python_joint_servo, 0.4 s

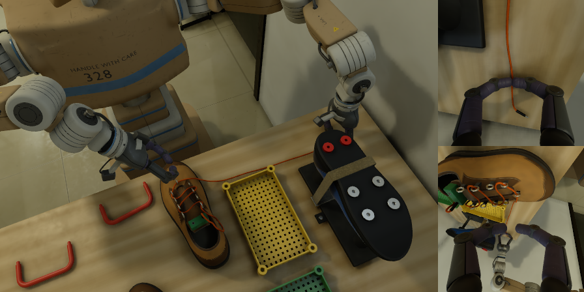R joints 124 13 -94 87 -56 20 -9, 470 30 147, 19 55 -81, -97 -3 -25, 13, tips 0 -15 130, 0 15 131. L joints 118 41 -121 55 -78 21 107, 520 471 2, 13 -1 -99, -99 -6 -13, 0, tips 0 9 130, 0 -5 132. Torso joints 300. Base. Camera 802 30 794, -45 15 -88, 42 91 -5
right.servo_j([2.159, 0.223, -1.637, 1.510, -0.976, 0.353, -0.155])
right.gripper.move(0.013)
right.move_thumb(0.000, -0.015, 0.130)
right.move_index(0.000, 0.015, 0.131)
left.servo_j([2.057, 0.708, -2.111, 0.953, -1.358, 0.371, 1.865])
left.gripper.move(0.000)
left.move_thumb(0.000, 0.009, 0.130)
left.move_index(0.000, -0.005, 0.132)
torso.move(0.300)
base.move(0.000, 0.000, 0.000)

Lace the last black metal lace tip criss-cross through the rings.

right.servo_j([2.160, 0.223, -1.637, 1.510, -0.977, 0.353, -0.155])
right.move_thumb(0.000, -0.014, 0.130)
left.servo_j([2.171, 0.731, -2.183, 1.280, -1.349, 0.391, 1.970])
left.move_thumb(0.000, 0.005, 0.128)
left.move_index(0.000, 0.003, 0.127)
